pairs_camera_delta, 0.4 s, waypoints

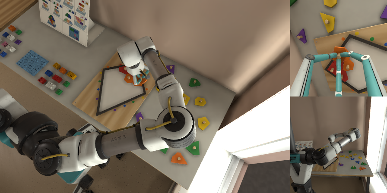R -24 -103 985, 14 22 97, -95 30 7, 10, tips 0 -11 199, 10 6 199, -9 6 199. Base. Camera 941, -1 -40 -92

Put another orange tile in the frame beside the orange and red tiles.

position x=-105 y=-38 z=+26 rotation rx=-0.5 ry=-10.5 rz=-22.6 grip=-10 thumb thumb_x=+0 thumb_y=+6 thumb_z=-2 index index_x=-8 index_y=-5 index_z=-3 middle middle_x=+8 middle_y=-5 middle_z=-3
